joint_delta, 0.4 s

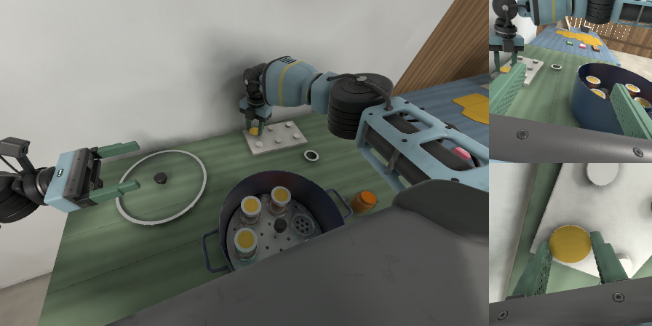R joints 113 18 -104 39 -80 77 76, 680 -249 36, 0 1 -100, -82 -57 0, 44. L joints 86 60 -71 109 -14 43 -94, 468 113 224, 1 -100 0, -100 -1 -1, 95. Torso joints 404. Base. Camera 186 -26 503, 58 -21 -78, -34 -94 0

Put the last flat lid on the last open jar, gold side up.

R520527501560496509474496 L497507504500502507498500 B500500500
